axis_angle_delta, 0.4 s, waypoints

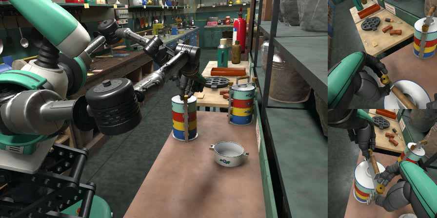R 606 27 210, -23 22 -95, 69 73 1, 25, tips 15 27 124, 24 67 125, 7 67 125, -10 40 66, -21 39 59. L 619 153 211, 27 -16 -95, -50 -87 0, 25, tips 14 -27 125, 24 -67 125, 7 -67 125, -10 -40 66, -21 -39 60. Base. Camera 433 -803 507, 10 92 -38, 99 -13 -6

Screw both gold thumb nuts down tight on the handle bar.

right position: 0.2 0.1 0.0; rotation: -0.43 0.08 -0.90 1.1; gripper: 1.5; thumb: 0.0 0.4 0.0; index: 0.0 -0.7 0.0; middle: 0.0 -0.8 0.0; ring: 0.0 0.0 -0.1; little: 0.0 0.0 0.0
left position: 0.1 0.2 -0.1; rotation: 0.00 0.01 -1.00 6.3; gripper: 1.3; thumb: 0.1 -0.8 0.0; index: 0.0 0.7 0.0; middle: -0.1 0.2 0.0; ring: 0.0 0.0 -0.1; little: 0.0 0.0 0.0
base: 0.0 0.0 0.0
